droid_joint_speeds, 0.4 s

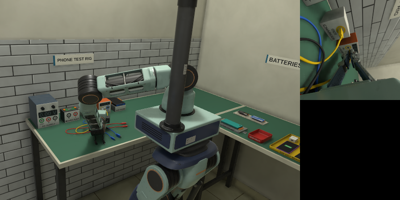R joints -61 98 -37 94 -87 49 97, 623 10 52, 82 -57 -6, 6 -1 100, 6. Torso joints 399. Base. Camera -620 714 657, 71 -61 -34, -63 -77 8

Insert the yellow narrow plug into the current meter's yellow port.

[0.05, 0.02, -0.02, -0.09, 0.00, -0.02, -0.04, 1.00, 0.000, 0.000, 0.000, 0.000]
